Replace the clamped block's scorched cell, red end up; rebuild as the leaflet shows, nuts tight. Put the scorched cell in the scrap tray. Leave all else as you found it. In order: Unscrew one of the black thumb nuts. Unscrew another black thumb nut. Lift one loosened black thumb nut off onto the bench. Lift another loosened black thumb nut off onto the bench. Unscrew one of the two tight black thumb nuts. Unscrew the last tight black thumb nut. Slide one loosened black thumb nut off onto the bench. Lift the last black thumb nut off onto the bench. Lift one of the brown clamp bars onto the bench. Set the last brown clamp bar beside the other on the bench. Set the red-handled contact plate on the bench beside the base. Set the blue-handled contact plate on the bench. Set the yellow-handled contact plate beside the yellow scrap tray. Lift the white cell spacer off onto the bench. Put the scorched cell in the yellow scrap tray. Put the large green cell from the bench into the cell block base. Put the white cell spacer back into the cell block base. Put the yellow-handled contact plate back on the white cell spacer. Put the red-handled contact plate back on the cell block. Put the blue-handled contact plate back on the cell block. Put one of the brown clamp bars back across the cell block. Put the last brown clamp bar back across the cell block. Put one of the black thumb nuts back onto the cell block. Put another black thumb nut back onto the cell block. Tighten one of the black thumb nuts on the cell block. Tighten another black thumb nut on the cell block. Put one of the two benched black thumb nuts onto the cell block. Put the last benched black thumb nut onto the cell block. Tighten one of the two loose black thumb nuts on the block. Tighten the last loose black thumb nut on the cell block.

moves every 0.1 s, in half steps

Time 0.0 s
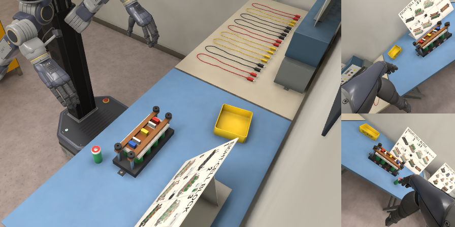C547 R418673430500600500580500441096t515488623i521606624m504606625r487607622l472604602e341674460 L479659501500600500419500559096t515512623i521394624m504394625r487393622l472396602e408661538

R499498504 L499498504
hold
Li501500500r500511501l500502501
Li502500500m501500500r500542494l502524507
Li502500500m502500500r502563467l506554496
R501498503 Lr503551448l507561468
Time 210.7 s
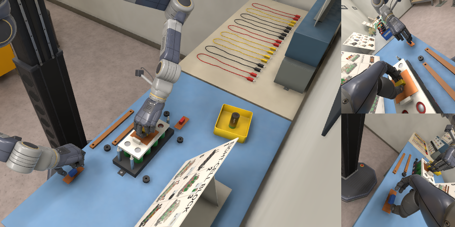C547 R428709378500600500557500582040t515519624i524574625m506574625r490540566l479539560e344637369 L489696410501600500556500583009t515465624i523442625m507442625r490457556l478458551e516626504

L497500501
hold
Li499508497
hold
Lt500484495i499506498m499509496
Lt500495499i500502500m500503499
Lt500501500i500499500m500499500
Lt500502500i500498500m500498500
Lt500503500i500497500m500497500
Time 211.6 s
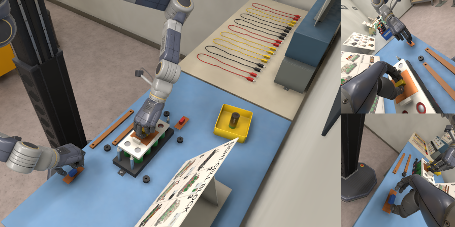C547 R428709378500600500557500582040t515519624i524574625m506574625r490540566l479539560e344637369 L488696410501600500556500583013t515468625i523440625m507440626r490457556l478458551e516626504

Lt500504500i500496500m500496500
Lt500508500i500492500m500491500r500502504l500501501
Lr500501503l501503503
Lt500504500i500495500r500502507l501502505
Lr500500504l500501503
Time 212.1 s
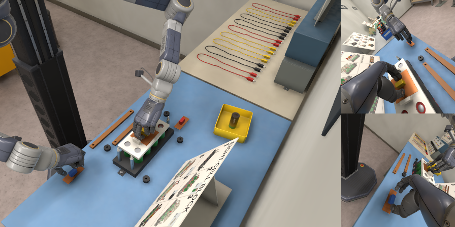C547 R428709378500600500557500582040t515519624i524574625m506574625r490540566l479539560e344637369 L489696410501600500556500583029t515476625i523431625m507432625r490459561l479461555e516626504

L499500502r500500504l500500502
Lm499498500r500500502l500500502
Lr500500502
Lr500500502
L499498502m500497500l501500502
L499492502r500501501
L499486502r500501501
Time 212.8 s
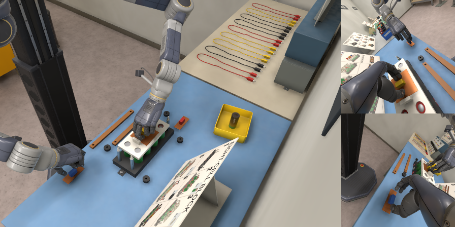C547 R428709378500600500557500582040t515519624i524574625m506574625r490540566l479539560e344637369 L489696410501600500556500583031t514476625i523431625m506430625r490459565l479461559e516626504

L499482502
L500478504m500501500e505484498
L507472511e507480511
L519468522e505482521
L545478545e500492545
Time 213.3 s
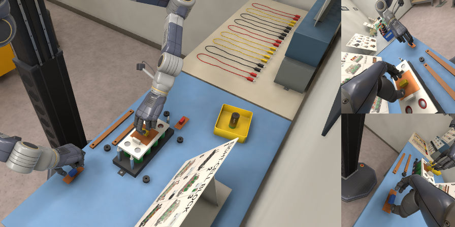C547 R428709378500600500557500582040t515519624i524574625m506574625r490540566l479539560e344637369 L491689412501600500556500583031t514476625i523431625m506430625r490460566l479461559e517622507

L570492565e494500568
L586500579e488506572
L592504586e485504569
L591516583502498501500e481512557
L584532578e480520542
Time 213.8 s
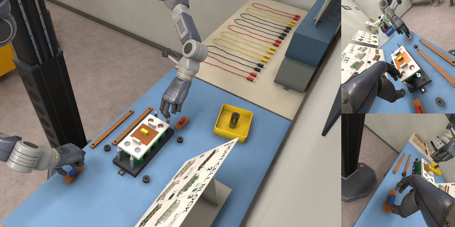C547 R428709378500600500557500582040t515519624i524574625m506574625r490540566l479539560e344637369 L514690432501600499556500583031t514476625i523431625m506430625r490460566l479461559e514623526

L566558563e482530521
L548576543500500500500e485536501
L525572524e487536489
L509556510e492526486
L501532503
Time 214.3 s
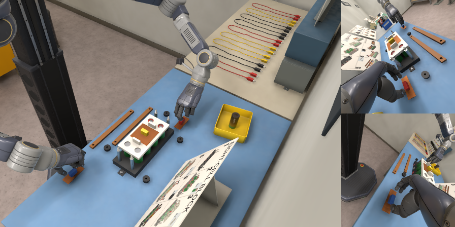C547 R428709378500600500557500582040t515519624i524574625m506574625r490540566l479539560e344637369 L525706442500600499556501583031t514476625i523431625m506430625r490460566l479461559e510632527

L497510501
L497500501
L499500502500500500500
hold
hold
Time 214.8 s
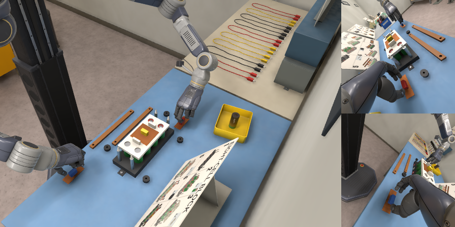C547 R428709378500600500557500582040t515519624i524574625m506574625r490540566l479539560e344637369 L526709442500600500556500583031t514476625i523431625m506430625r490460566l479461559e509633527

L497498501
hold
R499506502500498500500 L497504501t501505499i500495500m500495500
R502518501501496498500 L496516499
R502526501499496497500 L496526499t500504500
R500530500 L498530499
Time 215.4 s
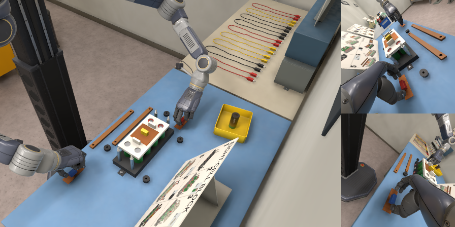C547 R429712378501600500555500584040t515519624i524574625m506574625r490540566l479539560e346639370 L525712442500600500556500583040t515480624i523426625m506426625r490460566l479461559e509635525

R497524501 L498524499
R497512501 L497512501
R497504501
hold
L499500502
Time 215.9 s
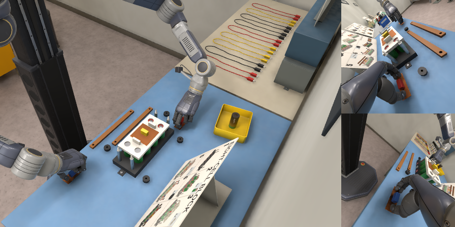C547 R429716378501600500555500584040t515519624i524574625m506574625r490540566l479539560e346641370 L525716442500600500556500583040t515481625i523426625m506425625r490460566l479461559e508637524

hold
L497500501500502500500
hold
L499498502
Rt500505500i500496500m500495500 Lt500493500i500505500m500504500
R497498501
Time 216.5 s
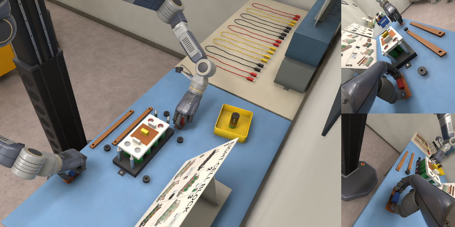C547 R429716378501600500555500584038t515520624i524574625m506573625r490540566l479539560e346641370 L525716442500600500556500583038t515479625i523427625m506426625r490460566l479461559e508637524

Rt500505500i500496500m500495500 Lt500494500i500505500m500504500
R496500499t500504500i500496500m500495500 Lt500495500i500505500m500504500
Rt500504500i500496500m500495500 Lt500495500i500505500m500504500
Rt500504500i500496500m500495500 Lt500498500i500505500m500504500
R499498502t500502500i500496500m500501500 Lt500500499i500499500m500504501
